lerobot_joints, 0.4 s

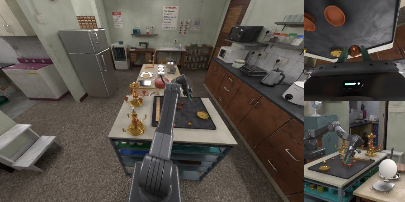R joints 12 79 21 -32 90 107, 746 -319 76, -24 -49 -84, 90 -44 0, 39. Torso joints 505. Base. Camera -80 5 679, 79 6 -62, 7 -100 0
{"j1.pos": 11.6, "j2.pos": 78.6, "j3.pos": 20.9, "j4.pos": -32.2, "j5.pos": 89.7, "j6.pos": 107.3, "grip.pos": 35, "t1.pos": 504.8, "forward.pos": 0.0, "left.pos": 0.0, "turn_left.pos": 0.0}

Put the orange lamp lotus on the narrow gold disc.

{"j1.pos": 8.2, "j2.pos": 83.2, "j3.pos": 23.6, "j4.pos": -52.7, "j5.pos": 91.6, "j6.pos": 111.9, "grip.pos": 26, "t1.pos": 504.9, "forward.pos": 0.0, "left.pos": 0.0, "turn_left.pos": 0.0}
